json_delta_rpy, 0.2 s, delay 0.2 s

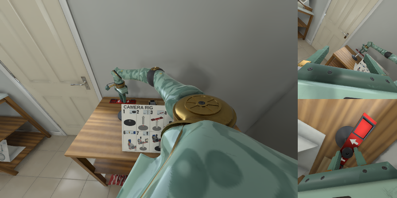R 519 -517 170, 0 0 -100, 94 -35 0, 40. L 370 249 344, 68 -73 -7, -64 -64 43, 110. Base. Head -63 38. Camera 71 -77 647, 36 -70 -62, -89 -46 0

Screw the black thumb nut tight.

{"right": {"grip": 0.03}}
